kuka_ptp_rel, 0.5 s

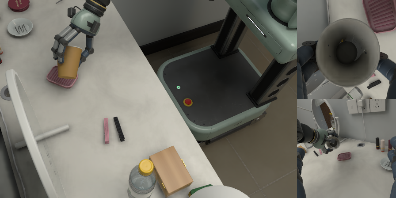R joints 35 85 51 86 -81 7, 604 -261 995, 69 72 -8, 70 -69 -19, 126, tips 0 -75 146, 12 74 147, -12 74 147. L joints -22 87 157 -44 -59 49, 746 41 867, 67 37 -64, -68 -5 -73, 55, tips 0 38 146, 12 -34 147, -12 -33 147. Torso joints 546. Camera 844 599 1566, -30 -42 -85, -89 45 9

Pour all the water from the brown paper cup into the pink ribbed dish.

L: PTP_REL {A1 5.05, A2 3.26, A3 -33.0, A4 19.92, A5 -1.73, A6 -0.45}
L: GRIP(40.0)
L: SET_thumb({thumb_x 0.0, thumb_y -1.2, thumb_z -0.9})
